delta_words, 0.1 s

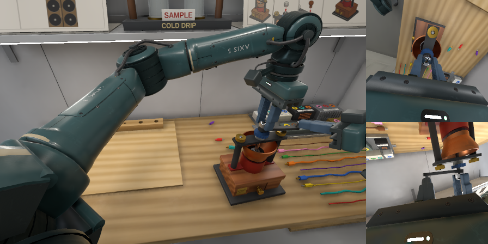R 320 270 369, -50 37 78, -84 -1 -54, 0. L 210 258 363, 0 100 1, -24 -1 97, 24. Base. Head 35 35. Camera 1254, 0 58 82, 100 0 0

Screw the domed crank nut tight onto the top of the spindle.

R right 0 open 1 L down 2 ccw 19 tipleft 1 open 15 B500500500 E500500
